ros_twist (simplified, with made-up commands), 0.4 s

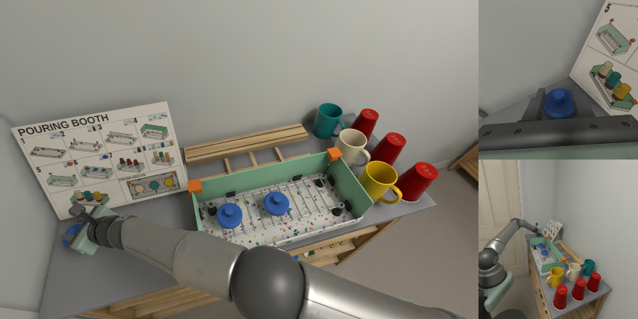R 927 35 82, 91 11 -41, 12 -99 0, 40. Base. Camera 412 101 682, 22 -58 -78, -94 -35 -1

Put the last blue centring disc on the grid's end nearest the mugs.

twist: {linear: {x: 0.013, y: 0.005, z: -0.009}, angular: {x: 0.00, y: -0.02, z: -0.02}}
gripper: {position: 0.040}
cmd_vel: {linear: {x: 0.000, y: 0.000}, angular: {z: 0.000}}
